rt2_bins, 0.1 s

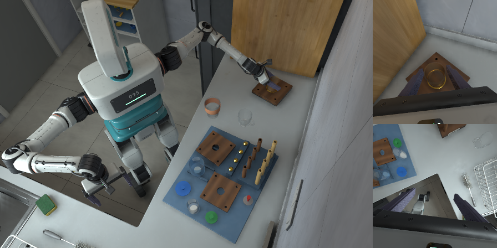R 429 -272 1095, 0 0 -100, 0 -100 0, 128. L 249 775 830, 26 61 -75, 92 -39 0, 76. Base. Camera 981 -167 2198, -49 23 -84, 55 83 -10

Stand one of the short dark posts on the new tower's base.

0 128 128 128 128 128 128 0 127 126 131 128 128 128 104 128 128 128
